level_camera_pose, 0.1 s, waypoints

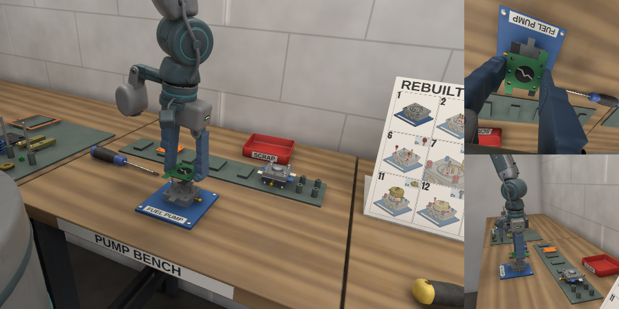R -100 298 554, -10 99 5, -92 -11 38, 55. Base. Camera 372, 3 43 90, 100 -7 0
R475575388490599505408489538055 B500500500

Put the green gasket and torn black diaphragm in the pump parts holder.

R479575399491599504408490539054
